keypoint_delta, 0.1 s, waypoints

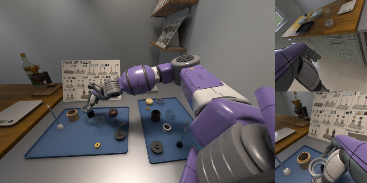R -267 345 417, -59 77 -25, -39 1 92, 32, tips 15 13 124, 15 76 125, 6 45 63, -10 43 55. L -501 211 -328, 0 100 0, 78 0 -62, 96, tips 15 12 123, 21 -106 124, 4 -106 125, -13 -107 122. Base. Head -52 31. Camera 1346, 0 51 86, 100 0 0

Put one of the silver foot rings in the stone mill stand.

R568489556471500554503500531t501516498i501486497m500500500r500500500 L500500501500500498500499498 B500500500 E500500
